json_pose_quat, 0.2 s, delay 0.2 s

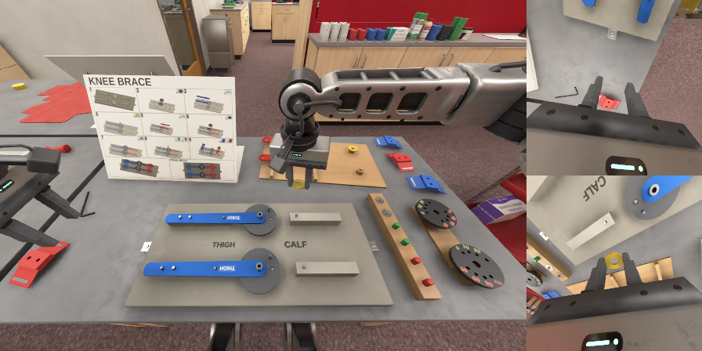R 397 -86 109, 0 -14 -99, 31 94 -13, 29. L 260 350 151, -1 0 -100, -100 -1 1, 40. Base. Head 0 47. Camera 120 0 429, 68 0 -73, 0 -100 0
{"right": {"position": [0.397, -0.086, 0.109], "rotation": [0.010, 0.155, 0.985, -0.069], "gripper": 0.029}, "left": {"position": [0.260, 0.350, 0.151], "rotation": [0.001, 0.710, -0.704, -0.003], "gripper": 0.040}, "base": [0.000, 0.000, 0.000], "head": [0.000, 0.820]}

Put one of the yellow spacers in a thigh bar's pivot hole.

{"right": {"position": [0.349, -0.002, 0.098], "rotation": [0.001, 0.017, 0.995, -0.095], "gripper": 0.019}, "left": {"position": [0.260, 0.349, 0.151]}}
